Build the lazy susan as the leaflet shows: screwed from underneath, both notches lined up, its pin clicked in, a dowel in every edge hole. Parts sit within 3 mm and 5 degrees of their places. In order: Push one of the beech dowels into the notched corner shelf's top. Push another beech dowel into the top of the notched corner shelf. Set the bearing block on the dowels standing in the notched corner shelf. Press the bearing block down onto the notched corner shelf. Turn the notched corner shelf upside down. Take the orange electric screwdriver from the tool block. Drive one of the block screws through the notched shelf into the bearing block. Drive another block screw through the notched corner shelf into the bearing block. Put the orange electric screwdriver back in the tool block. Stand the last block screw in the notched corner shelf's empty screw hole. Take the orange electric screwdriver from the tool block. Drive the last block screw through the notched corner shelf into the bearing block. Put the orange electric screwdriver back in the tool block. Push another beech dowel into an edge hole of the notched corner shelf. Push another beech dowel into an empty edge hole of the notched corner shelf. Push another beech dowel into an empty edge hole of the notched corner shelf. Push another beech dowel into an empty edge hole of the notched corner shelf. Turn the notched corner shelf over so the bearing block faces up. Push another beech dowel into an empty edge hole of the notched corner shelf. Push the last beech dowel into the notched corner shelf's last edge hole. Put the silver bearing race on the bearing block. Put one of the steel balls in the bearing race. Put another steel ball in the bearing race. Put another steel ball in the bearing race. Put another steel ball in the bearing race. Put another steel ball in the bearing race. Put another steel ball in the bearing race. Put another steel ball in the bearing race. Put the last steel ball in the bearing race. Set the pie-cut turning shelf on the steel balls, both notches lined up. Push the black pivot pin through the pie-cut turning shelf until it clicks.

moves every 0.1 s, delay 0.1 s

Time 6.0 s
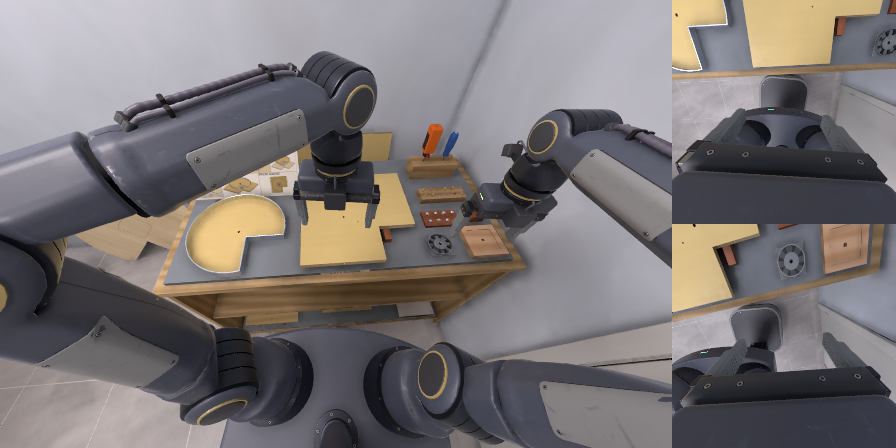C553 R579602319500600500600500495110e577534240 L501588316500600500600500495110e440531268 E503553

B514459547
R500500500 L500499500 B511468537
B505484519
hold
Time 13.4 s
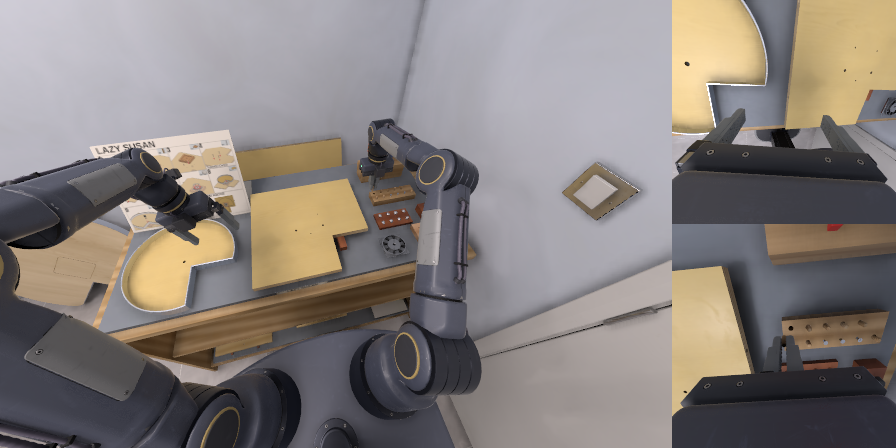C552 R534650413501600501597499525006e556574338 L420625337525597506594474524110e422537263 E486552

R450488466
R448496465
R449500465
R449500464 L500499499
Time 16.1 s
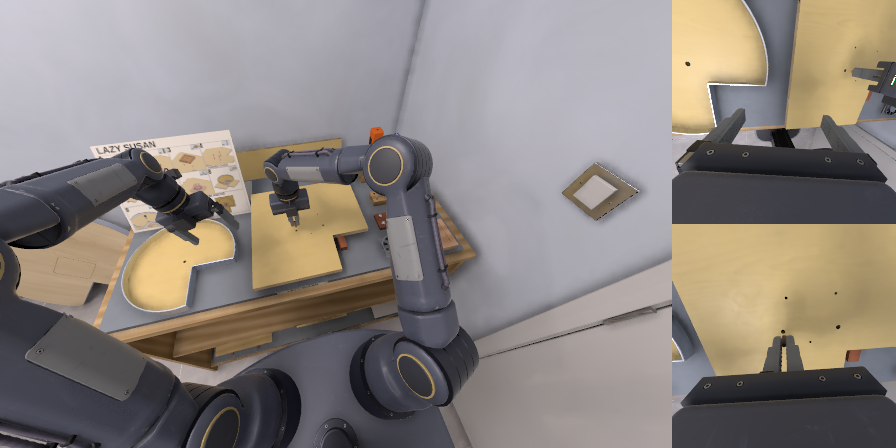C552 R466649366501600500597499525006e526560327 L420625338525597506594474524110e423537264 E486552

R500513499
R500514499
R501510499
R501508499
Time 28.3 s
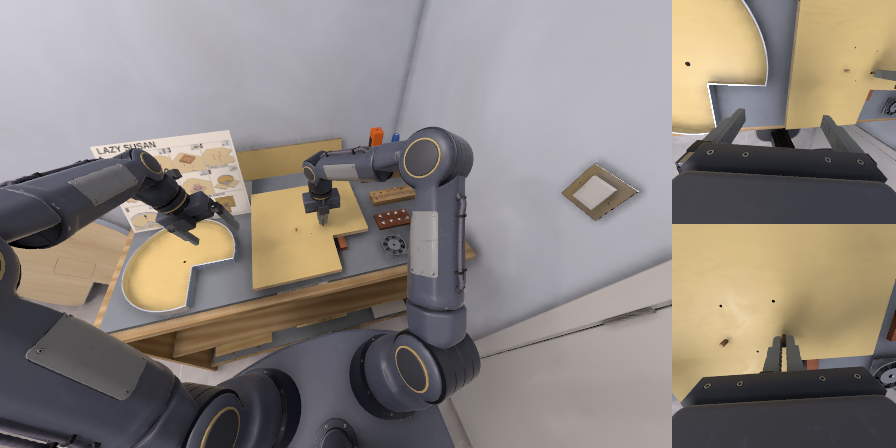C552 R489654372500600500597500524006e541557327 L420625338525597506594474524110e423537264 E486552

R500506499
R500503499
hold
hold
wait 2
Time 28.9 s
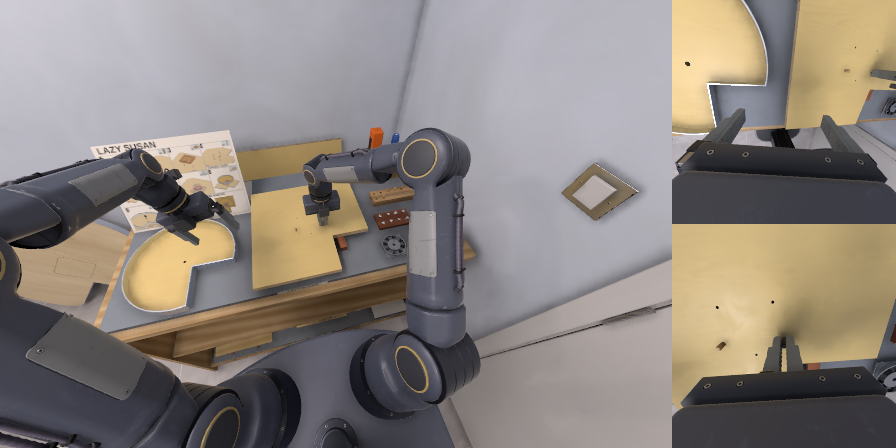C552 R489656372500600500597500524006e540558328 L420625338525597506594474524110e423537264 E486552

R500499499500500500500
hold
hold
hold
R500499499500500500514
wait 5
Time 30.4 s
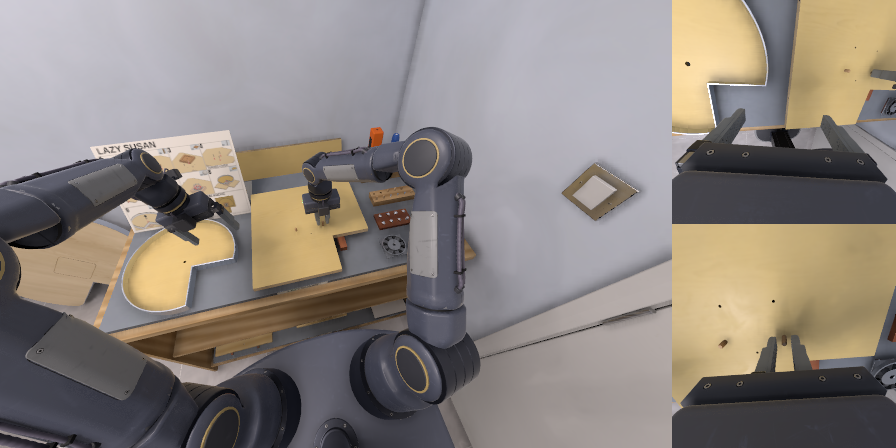C552 R489654372500600500597500525020e541557327 L420625338525597506594474524110e423537264 E486552

R500494499
hold
hold
R501500499500500500480
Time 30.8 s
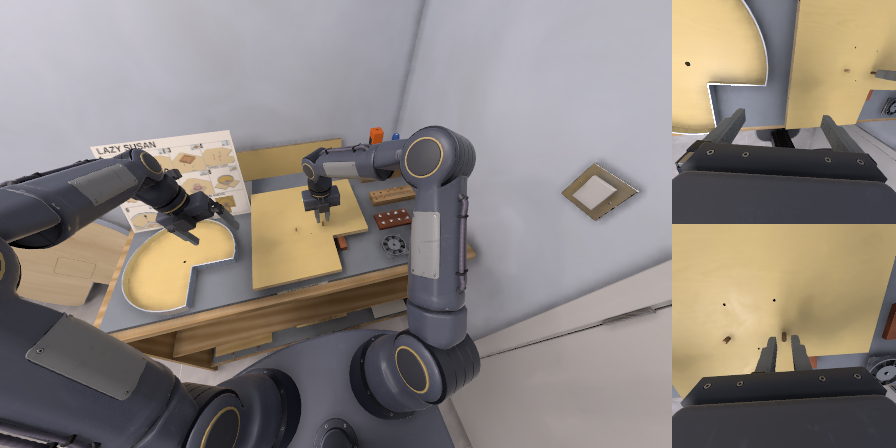C552 R489651372500600500597500525020e541556326 L420625338525597506594474524110e423537264 E486552

hold
hold
hold
hold
hold
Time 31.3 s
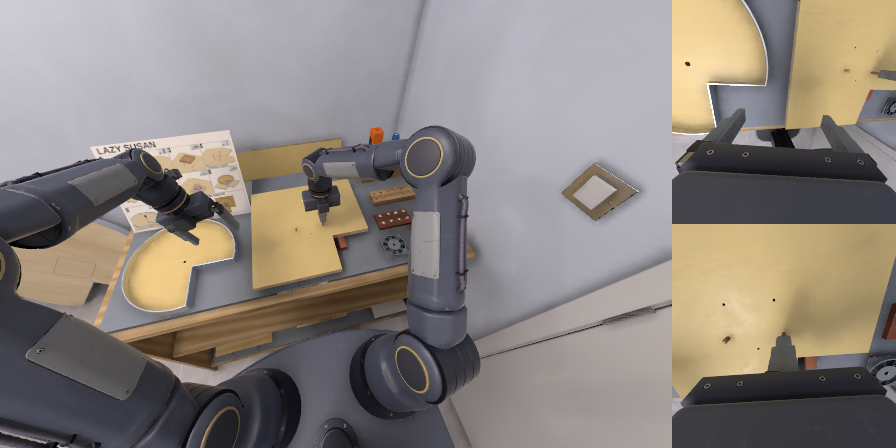C552 R489651372500600500597500525000e541556326 L420625338525597506594474524110e423537264 E486552

hold
R500503499
R500507499
R501509499
R501510499
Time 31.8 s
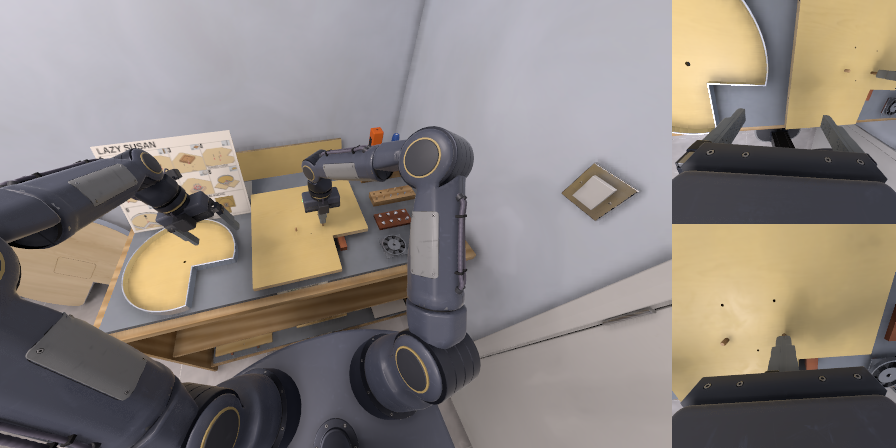C552 R488653372500600500597500525000e541557327 L420625338525597506594474524110e423537264 E486552

R501512500
R502514500
R502517500
R502519499
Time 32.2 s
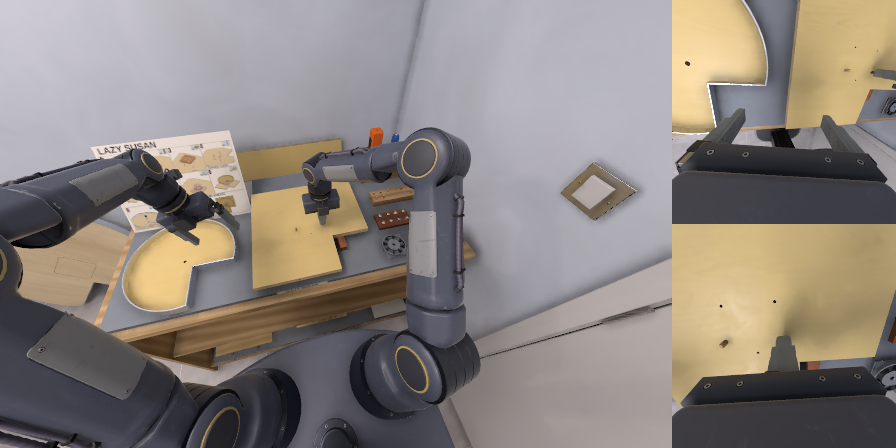C552 R488655373500600501597500525000e540558328 L420625338525597506594474524110e422537265 E486552

R502520499
hold
hold
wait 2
R502509499
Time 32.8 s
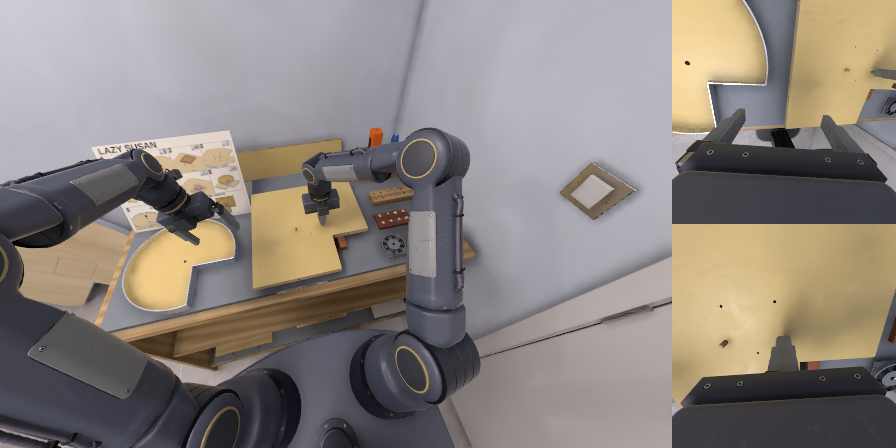C552 R488655373500600501597500525000e540558329 L420625338525597507594474524110e422537265 E486552

R504497499499500500536
R513484498
R526472496
R542474493
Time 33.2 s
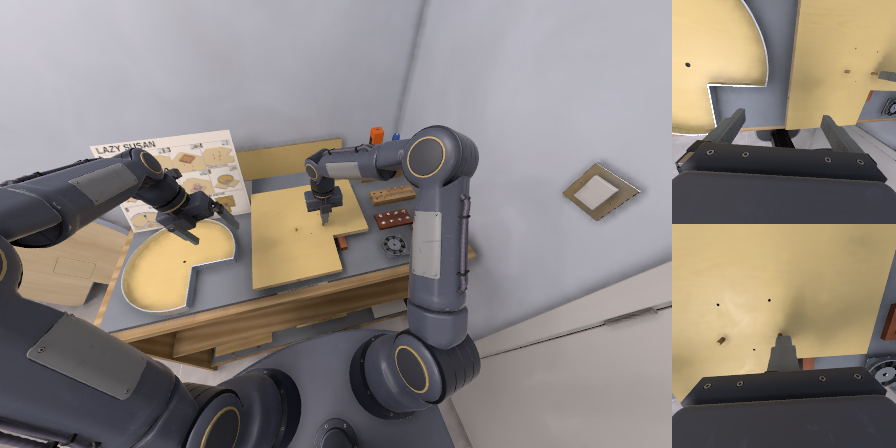C552 R492650372500600500597500525006e542556326 L420625338525597506594474524110e423537264 E486552

R554485493
R561493493
R563498493
R561500493
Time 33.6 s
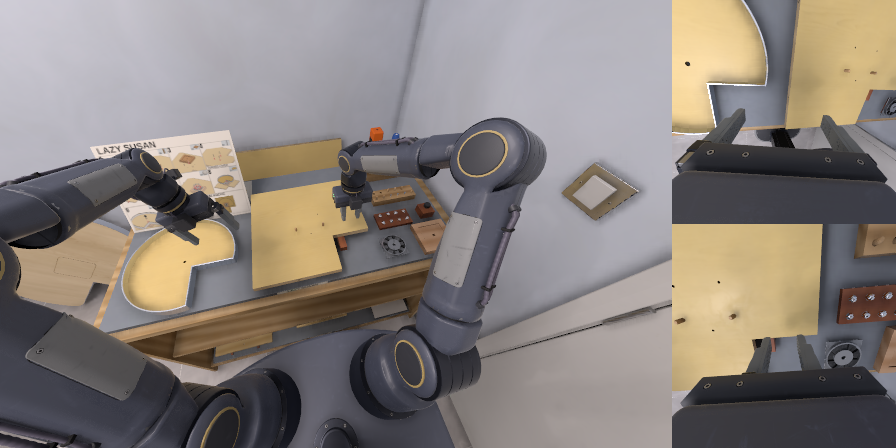C552 R515645369500600501597500525036e556548317 L420625338525597506594474524110e422537264 E486552

R561500493
R563499492
R563499492
R561500493
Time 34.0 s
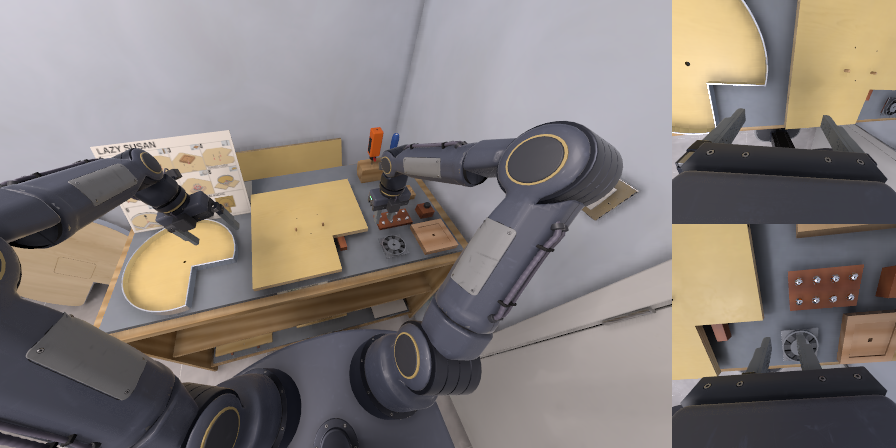C552 R542645367500600500597500525036e568545307 L420625338525597506594474524110e422537264 E486552

R560502493
R557509493e517503491
R547517494
R535521495
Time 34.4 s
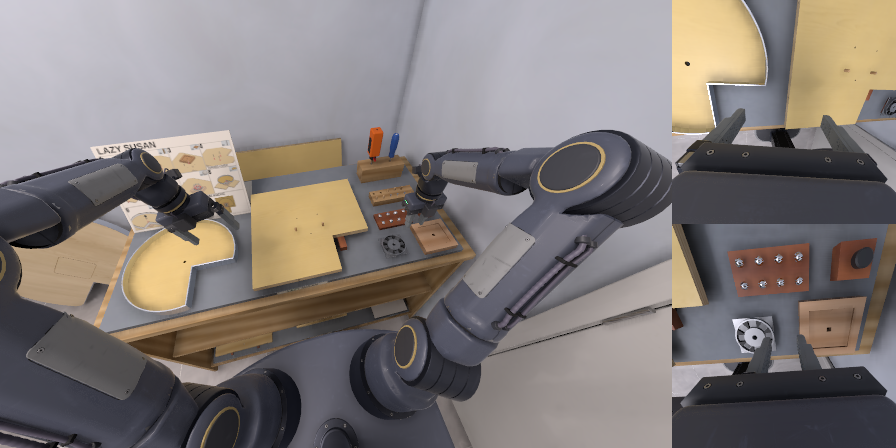C552 R567647364500600500597500525036e575544300 L420625338525597506594474524110e422537264 E486552

R522518497
R510510498
hold
hold
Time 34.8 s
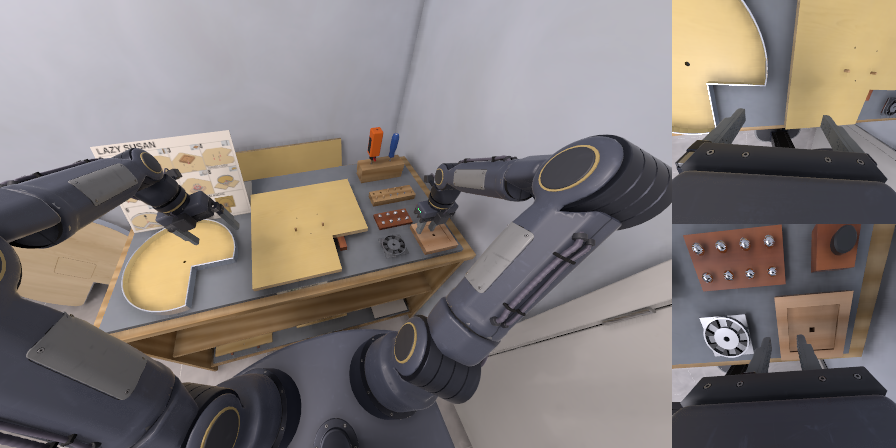C552 R575654363500600500597500525036e579547302 L420625338525597506594474524110e422537264 E486552

hold
hold
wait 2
R499510499500501500500
R499521499
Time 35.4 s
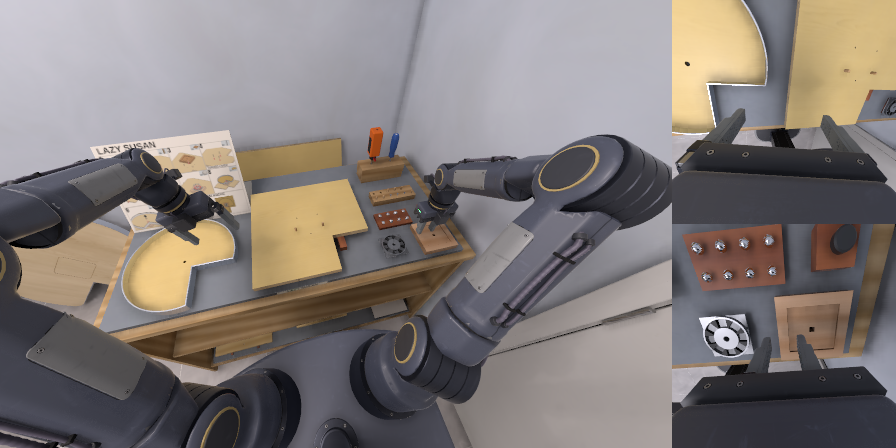C552 R575654363500600500597500525036e579547302 L420625338525597506594474524110e422537264 E486552

R499524499
R499519499
R499511498
hold
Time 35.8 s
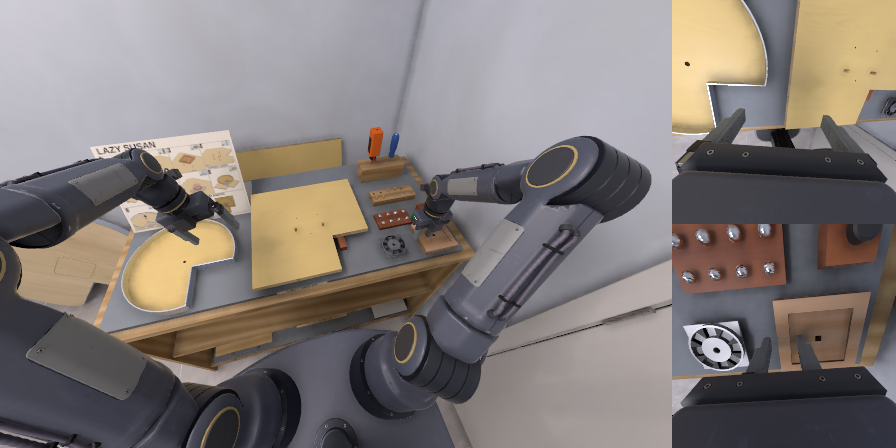C552 R575663363500600500597500524036e580550307 L420625338525597506594474524110e422537264 E486552

hold
hold
R500499500500500500464
hold
hold
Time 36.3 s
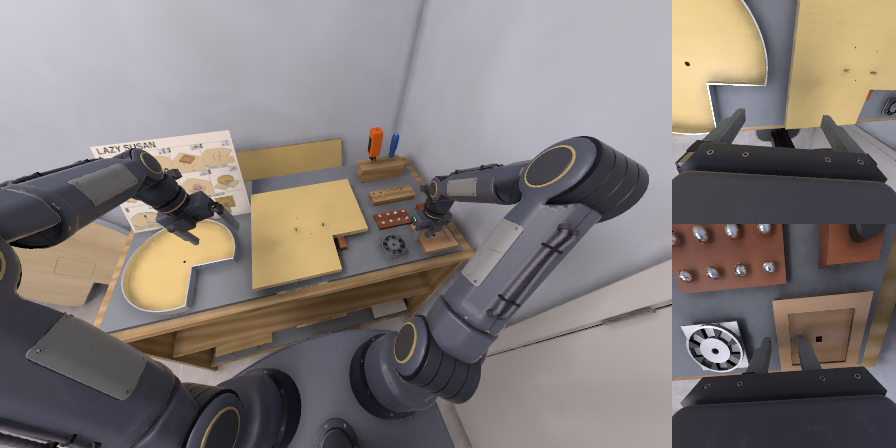C552 R575664363500600500597500524036e580550307 L420625338525597506594474524110e422537264 E486552

hold
hold
hold
hold
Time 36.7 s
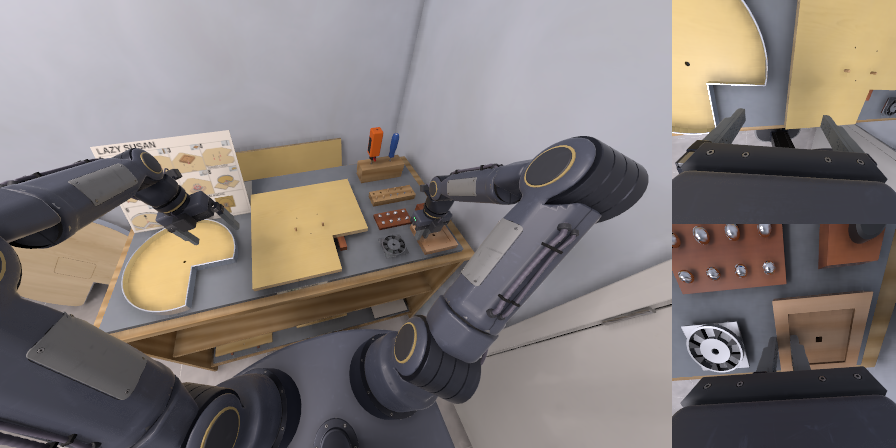C552 R575664363500600500597500524018e580550307 L420625338525597506594474524110e422537264 E486552

hold
R500493499
R500483499
R497470498498500503500
R489458497494500510500
R483449496489500517500
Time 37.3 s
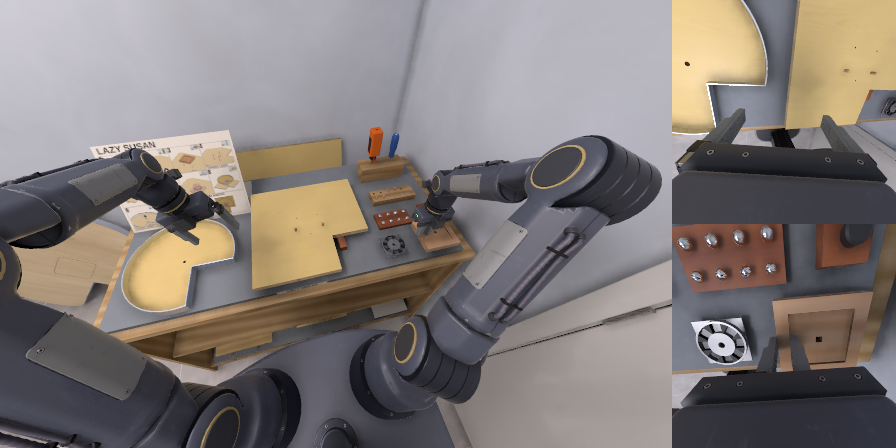C552 R574657363498600499597502524018e579548304 L420625338525597506594474524110e422537264 E486552

R477444495485500522500
R470444494482500526500
R463449493480500529500
R458457494479500531500
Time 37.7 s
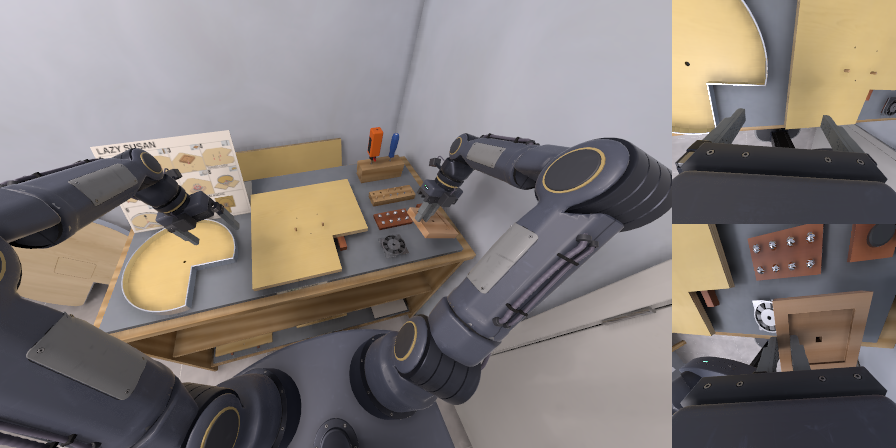C552 R565635361468592478591536520018e581548302 L420625338525597506594474524110e422537264 E486552

R456467494479499532500
R457474494479500532500
R459476494479500531500
R461477495480500530500
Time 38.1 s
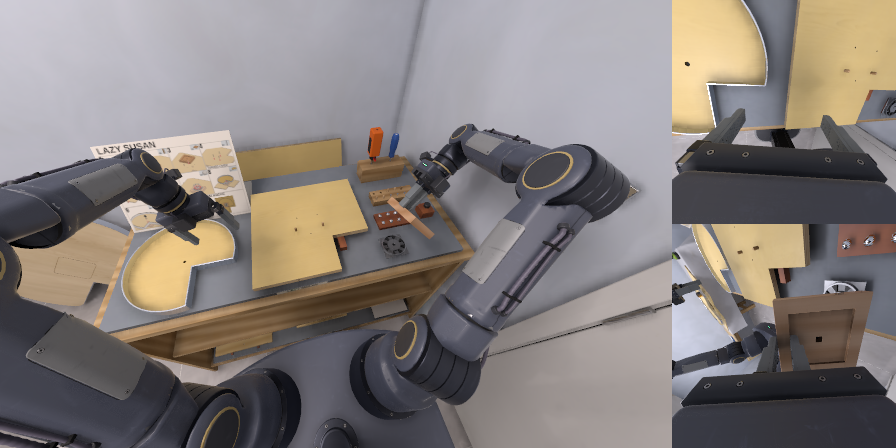C552 R546620359432558454564577502018e584557312 L420625338525597506594474524110e422537264 E486552

R462478496481500528500e509527520
R467481497484500524500e507523516
R476485497489500517500
R484490498493500511500
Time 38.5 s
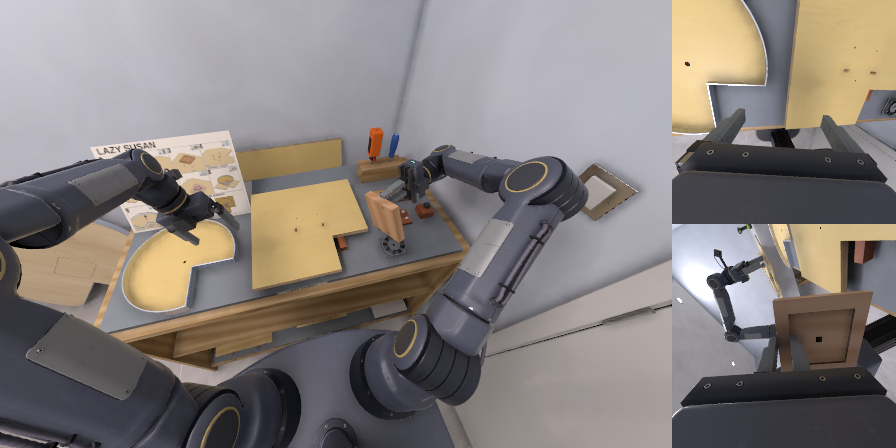C552 R531611357418512444528593478018e587568321 L420625338525597506594474524110e422537264 E486552

hold
R498498499
hold
hold
